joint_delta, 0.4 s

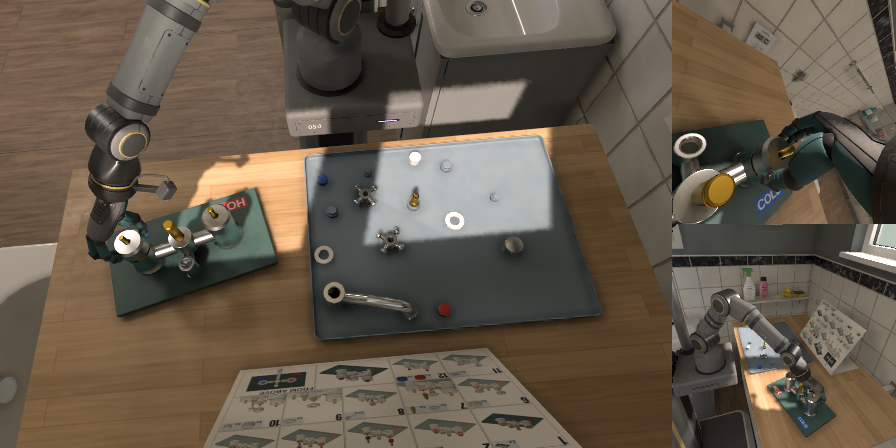R joints 43 28 -2 95 2 20 0, 450 -368 941, 0 0 -100, 70 -71 -1, 45, tips 13 10 104, 20 68 105, 5 68 105. Torso joints 537. Base. Camera 747 -16 1600, -42 0 -91, 7 100 -3

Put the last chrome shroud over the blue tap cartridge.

R500507500503501490500485t501521496i499489499m500488498 B500500500
